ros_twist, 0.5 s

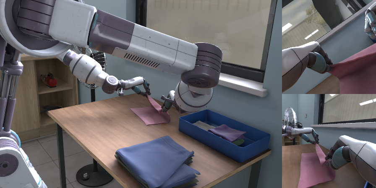R 730 56 87, 1 65 -76, 71 53 46, 0, tips 20 45 154, 31 62 155, 6 63 154. L 771 273 104, 70 -6 -71, -69 15 -70, 0, tips 21 -47 155, 30 -64 155, 5 -62 155. Base. Camera -205 -988 619, 56 77 -31, 81 -59 2

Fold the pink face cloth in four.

right_twist: {linear: {x: -0.037, y: 0.009, z: -0.037}, angular: {x: -0.07, y: -0.05, z: 0.12}}
right_gripper: {position: 0.000}
right_thumb: {thumb_x: 0.000, thumb_y: 0.000, thumb_z: 0.000}
right_index: {index_x: 0.000, index_y: 0.000, index_z: 0.000}
right_middle: {middle_x: 0.000, middle_y: 0.000, middle_z: 0.000}
left_twist: {linear: {x: -0.048, y: 0.012, z: -0.049}, angular: {x: 0.00, y: 0.00, z: 0.00}}
left_gripper: {position: 0.000}
left_thumb: {thumb_x: 0.000, thumb_y: 0.000, thumb_z: 0.000}
left_index: {index_x: 0.000, index_y: 0.000, index_z: 0.000}
left_middle: {middle_x: 0.000, middle_y: 0.000, middle_z: 0.000}
cmd_vel: {linear: {x: 0.000, y: 0.000}, angular: {z: 0.000}}
